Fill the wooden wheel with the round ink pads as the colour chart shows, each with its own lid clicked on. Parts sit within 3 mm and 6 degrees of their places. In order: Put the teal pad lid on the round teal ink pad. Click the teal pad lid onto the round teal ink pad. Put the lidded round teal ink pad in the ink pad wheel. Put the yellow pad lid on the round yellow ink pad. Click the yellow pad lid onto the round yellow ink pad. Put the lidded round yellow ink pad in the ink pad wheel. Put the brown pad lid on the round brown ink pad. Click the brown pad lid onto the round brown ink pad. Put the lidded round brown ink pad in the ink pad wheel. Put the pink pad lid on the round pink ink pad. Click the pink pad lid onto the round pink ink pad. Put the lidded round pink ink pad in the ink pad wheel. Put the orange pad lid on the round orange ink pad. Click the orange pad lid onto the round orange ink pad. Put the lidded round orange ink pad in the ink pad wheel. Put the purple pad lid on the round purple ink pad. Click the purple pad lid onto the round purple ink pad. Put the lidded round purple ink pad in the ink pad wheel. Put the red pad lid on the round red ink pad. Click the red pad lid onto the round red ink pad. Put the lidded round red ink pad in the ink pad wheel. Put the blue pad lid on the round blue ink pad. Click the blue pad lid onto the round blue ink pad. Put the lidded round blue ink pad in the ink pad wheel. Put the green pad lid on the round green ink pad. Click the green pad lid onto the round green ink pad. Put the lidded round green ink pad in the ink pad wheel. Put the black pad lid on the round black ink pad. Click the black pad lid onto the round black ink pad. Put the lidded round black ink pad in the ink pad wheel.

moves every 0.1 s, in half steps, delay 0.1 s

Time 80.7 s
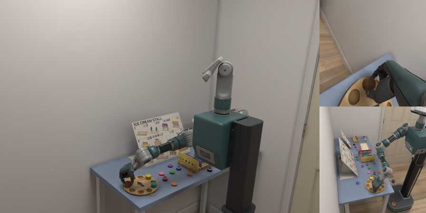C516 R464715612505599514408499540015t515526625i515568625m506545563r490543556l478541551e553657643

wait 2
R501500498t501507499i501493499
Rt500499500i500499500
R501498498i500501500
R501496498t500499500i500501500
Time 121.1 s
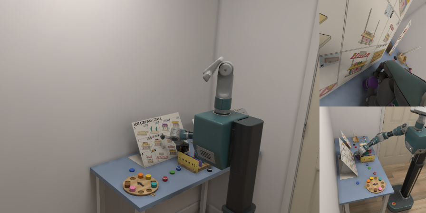C516 R547720711515599494540499592016t517525607i517567608m506545563r490542556l478542551e609660662

R500510497t499505498i501493497
Rt500502499i501498499
Rt500499500i500501500
R500498497t500498500i500501500
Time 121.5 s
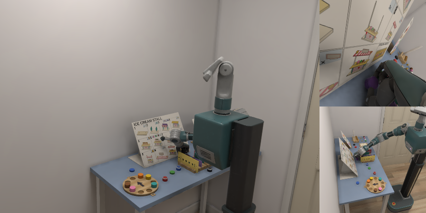C516 R547722711515599494540499592016t517525607i517568608m506545563r490542556l478542551e608661662

R498494499t500497500i500502500
R500480497t500497500i500502500
R502468501t499495500i499506500m500500502r500499501l500499501
R510472522m500499505r500497503
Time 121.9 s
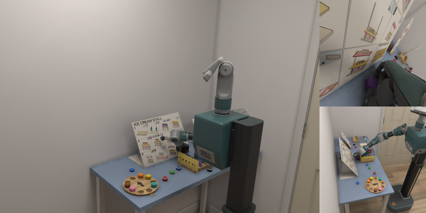C516 R547719710515599494540499592021t517521607i517571608m506545563r490542556l478542551e609660663

R516490540m500500506r500499506l501498505e503482513
R514510533m500500506r500499505l501499504
R505522512m500500506l501498504
R500538497r500500502l500500504
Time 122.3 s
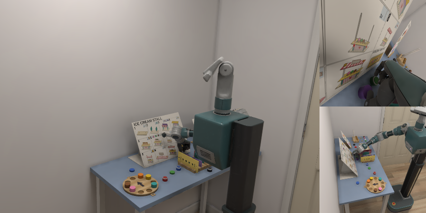C516 R549719717515599494540499592027t516518607i516575608m506544570r490540562l479540555e609658664

R499550494t501500500m500499503r500500502l500500504
R504552495r500500502l500500502
R508546496t505497502r500500502l500500501
R510520498r500500502
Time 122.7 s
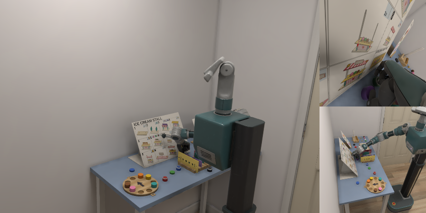C516 R548720717513599494539500592023t512522605i516575608m506543574r490540564l479539559e608658664

R508496496t507495503
R505486497t507495503
R499484492
R489486470
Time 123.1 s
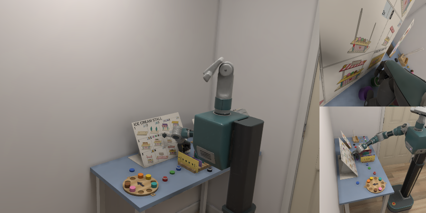C516 R549719717514599493540501592027t518518607i516575608m506543574r490540566l478539559e609658664

R481490451t498501499
R485496459t497502499
Rt497502499
hold
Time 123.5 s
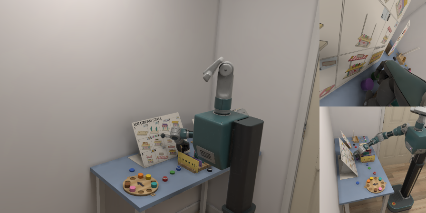C516 R546717710515599495540499592027t517517607i516575608m506543574r490540566l478539559e609660663

hold
R501510498
R498520499
R498526499e493502499
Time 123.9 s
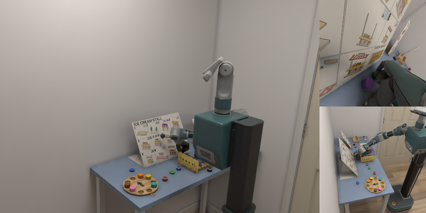C516 R547719711515599494540499592026t517518607i516575608m506543574r490540566l478539559e609660663

R498520499t500503500i500497500
R501512498t501508500i501491500
R500506497t501511500i502488500
Rt501509500i502488500
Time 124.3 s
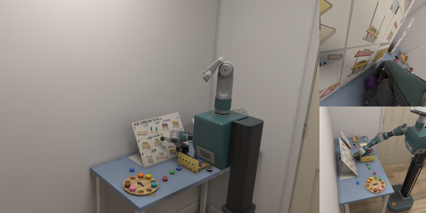C516 R546722711515599494540499592021t517521607i517572608m506543574r490540566l478539559e608660663

Rt500500499i500499499
Rt499499498i500497497m500500498r500500499l501500499
R500498497t500503497i501494496m500500497r500500497l501500497
R500486497t500505498m500500497
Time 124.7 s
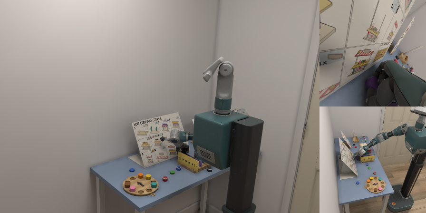C516 R546722711515599494540499592017t517523607i517567608m506543574r490540566l479539559e608660662

R500470497501498498500t500506498i501492497m500500497r500500497l501500497
R501454496501488498500t500507498i501491497m500500497r500500497l501500498
R499444494500478500500m500500497l500500498
R498428490500470500500m500500497r500500497l500500498
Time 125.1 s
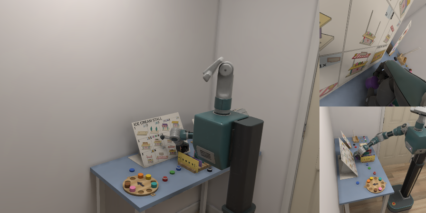C516 R546716711516599496535498594015t517525606i517567607m507543569r490540561l480539555e611658664

R493416486500464500500
R488412477500462500500m500500497r500501497l500501498
R484416469499460502500e531462516
R475428455499460502500m500500497l500501498e521468512
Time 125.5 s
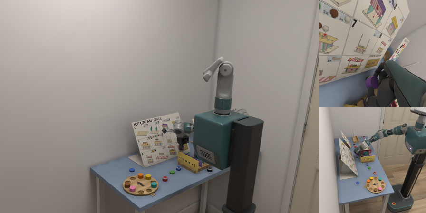C516 R545700708516599500511498599015t517525607i517567608m507543566r491540558l479540553e618651667

R466440443500460500500m500501498r499501499e511478509
R460462430498460499500e499492504
R455480423498462499500e493500502
R453494419500462500500m500501499r500501499l500501499
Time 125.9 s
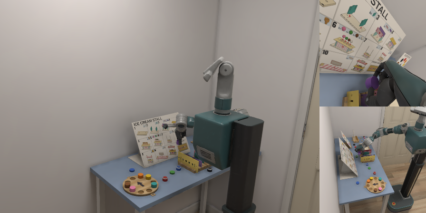C516 R538689697516599504482499598016t517525607i517567608m507544563r490541557l479541552e619648668

R453498419500460500500
R456500419499460502500
R453500419499462502500
R453502419500462500500
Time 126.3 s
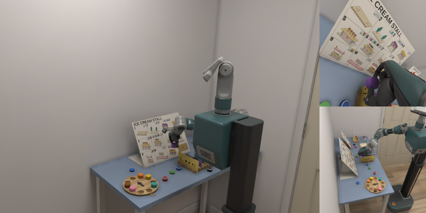C516 R528689681513599508456498590016t517525607i517567608m506545562r490542556l478541551e615651668

R453500419498460499500e473506501
R454500420498460499500e473504501
R453498419499460502500e470506498
R453500419499462502500e467510496
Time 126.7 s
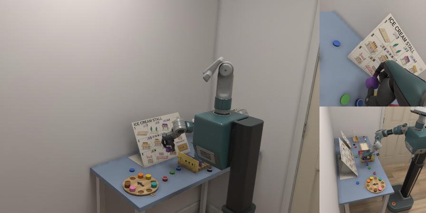C516 R520689667512599511435499576016t517525607i517567608m506545562r490542556l478541551e610652668

R453500419499462502500e464508496
R454500420500460500500
R454500420500460500500
R454498420500460500500
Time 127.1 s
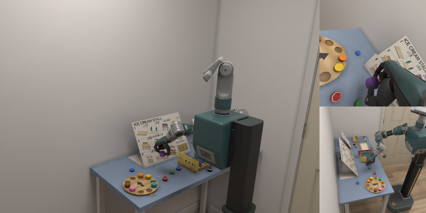C516 R510689651508599514417499556016t517525607i517567608m506545562r490542556l478541551e602654667

R453500419499462502500
R453500419497462500500
R456500419498460499500e450500492
R454498420500460500500e450496492
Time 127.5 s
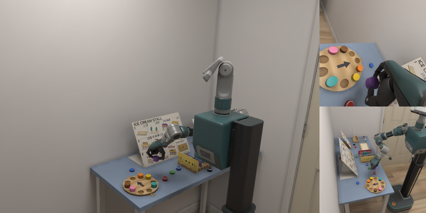C516 R501689635504599515405499531016t517525607i517567608m506545562r490542556l478541551e592656664

R454500420499460502500e448498488
R453504422499462502500e449500483
R456512422500462500500
R459526427500460500500
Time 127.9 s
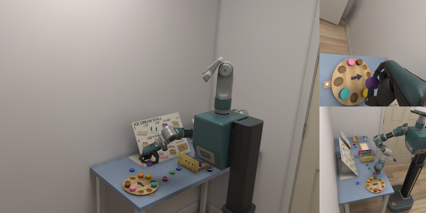C516 R490689617499599515400499500016t517525607i517567608m506545562r490542556l478541551e578656661

R463544435497460500500
R472562453497462500500
R483572467499464502500
R494570482499468502500
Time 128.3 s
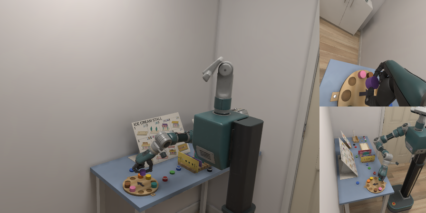C516 R483699605495599514404499473016t517525607i517567608m506545562r490542556l478541551e574658657

R499560492499474502500
R500544497500482500500
R501530498500488500500
hold
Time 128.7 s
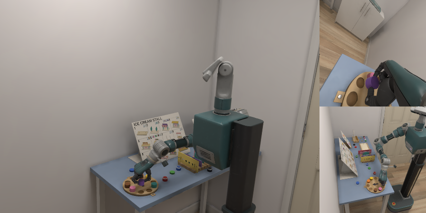C516 R482710604492599513410499457016t517525607i517567608m506545562r490542556l478541551e576660656

R500504500500498500500
hold
R500500497
hold
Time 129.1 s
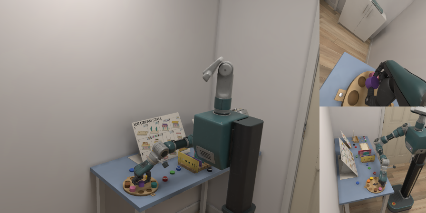C516 R482711604492599513410499455016t517525607i517567608m506545562r490542556l478541551e576660656

hold
hold
R499500494
hold
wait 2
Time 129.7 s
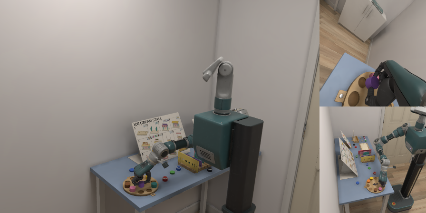C516 R482711603492599513410499456016t517525607i517567608m506545562r490542556l478541551e576660656

R499506492e494498501
R500514484
R498522483
R499526486
R499526492
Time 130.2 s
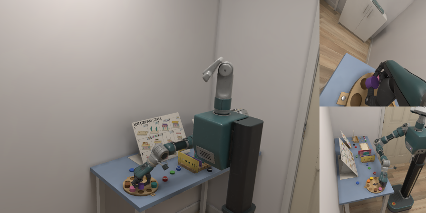C516 R482715601492599513410499455016t517525607i517567608m506545562r490542556l478541551e575662655

R500524497
R501522498
R501520498
R500512497
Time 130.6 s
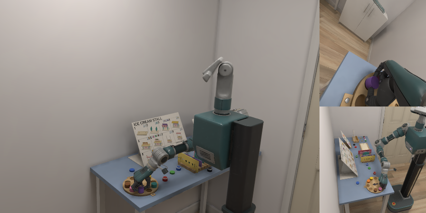C516 R482719601492599513410499456016t517525607i517567608m506545562r490542556l478541551e575664653

hold
hold
Rt502506498r500501499
Rt502505498i501493498
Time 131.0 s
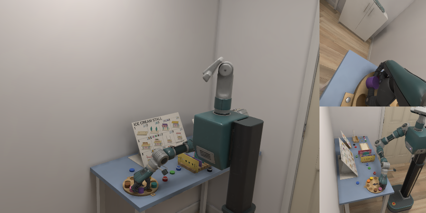C516 R482720601492599513410498456016t516525607i517567608m506545562r490542556l478541551e576664653

Rt500502499i500497499r500501500
R502500494t500499500i500501500r500499501
Ri500501500
R499498494t500497500i500501500
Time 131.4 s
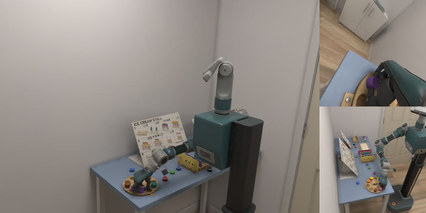C516 R482720601492599513410498456017t516524607i517568608m506545562r490542556l478542551e576664653

R500486497t500497500i500502500
R502468501500504500500t499494500i499506499m500499502r500500501l500499501
R511452512500512500500i499506500m500499505r500499504l500499503
R520442522500520500500t500498500m500499506l500499503
